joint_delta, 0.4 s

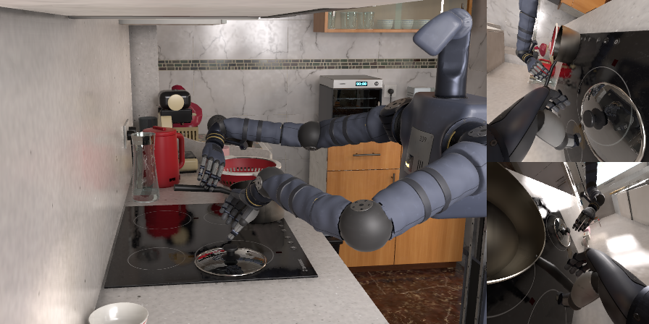R joints 62 52 -42 49 -68 92 63, 608 -422 1020, 41 21 -89, -19 97 14, 48, tips 15 15 125, 21 78 126, 4 77 125, -12 78 122, -27 81 110. L joints 70 23 -81 95 66 -39 -37, 566 -84 997, 54 -18 -82, 16 98 -11, 61, tips 15 -9 124, 21 -85 125, 4 -84 125, -12 -85 122, -27 -86 110. Torso joints 746. Camera 704 1278 1493, -12 -97 -23, -99 12 0

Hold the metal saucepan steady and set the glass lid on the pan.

R496491497485497494486487t500506500i500491500m500492500r500492500l500496500 L473495489475490527478497t500499500i500502500m500502500r500501500l500500500
